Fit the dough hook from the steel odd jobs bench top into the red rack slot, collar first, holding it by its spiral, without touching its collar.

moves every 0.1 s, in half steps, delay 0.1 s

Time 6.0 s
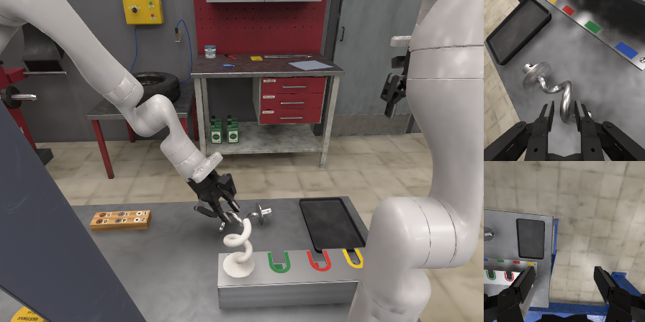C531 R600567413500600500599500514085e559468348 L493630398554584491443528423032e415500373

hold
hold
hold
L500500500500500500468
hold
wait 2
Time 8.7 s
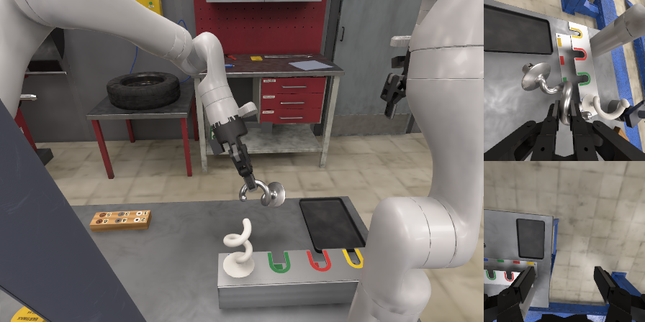C531 R600567413500600500599500514085e559468348 L507596385536580452494450414014e439502364

L528478478472480512500
L526484480472482512500
L526486480472482514500
L528488478472480514500e520528509
L528490478474480512500
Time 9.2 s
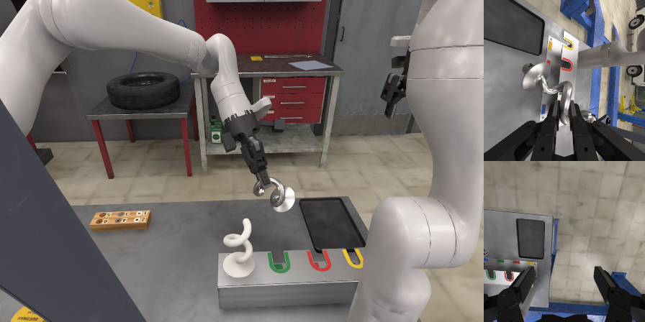C531 R600567413500600500599500514085e559468348 L514591380536571440515432429014e443508367

L528496478474482512500
L529494476472482512500
L529496476472480512500
L528494478472480512500
L530494479472480514500
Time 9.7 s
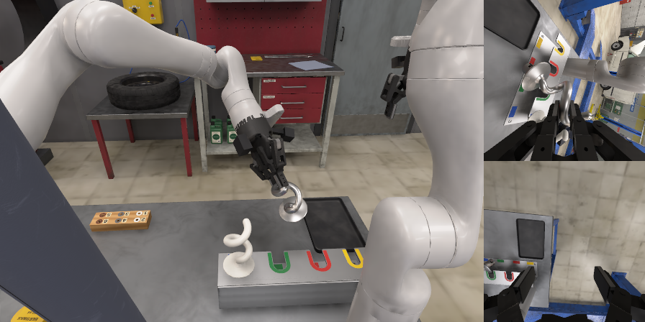C531 R600567413500600500599500514085e559468348 L523589373541558429538419456014e448516370

L530496477472480514500
L529496476474482512500
L528496478474482512500
L528494478472480512500
L528494478474480512500
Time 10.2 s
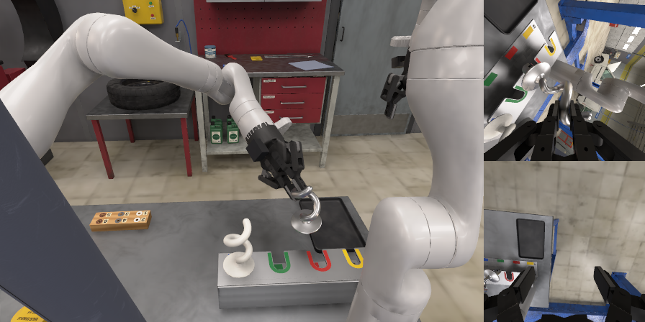C531 R600567413500600500599500514085e559468348 L531588367547544424555417486014e450520371

L525496481476482513500
L520498484479486509500
L515508487484490506500
L510516492491494504500
L507520496495496503500
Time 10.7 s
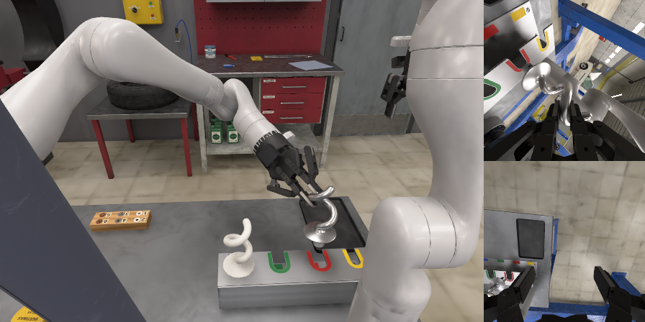C531 R600567413500600500599500514085e559468348 L537589362554534423563423510014e451521372

L505522497
L502514499498498500500
L500506500
hold
hold
